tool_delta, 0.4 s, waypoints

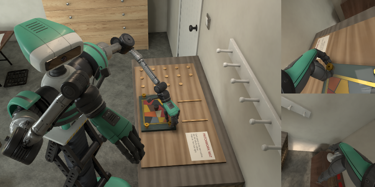R -73 629 497, 0 100 0, 89 0 -45, 96, tips 15 -12 123, 21 106 124, 4 106 125, -13 107 122, -28 104 102. L 131 1256 1159, 1 100 -2, -60 3 80, 27, tips 15 -26 125, 23 -68 126, 6 -68 126, -10 -40 66, -22 -39 60. Base. Camera 1319, -2 66 75, 100 4 0

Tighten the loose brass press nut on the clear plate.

L500500500500500522480t500494499i500507499m500505500r500500499l500500500 B500500500
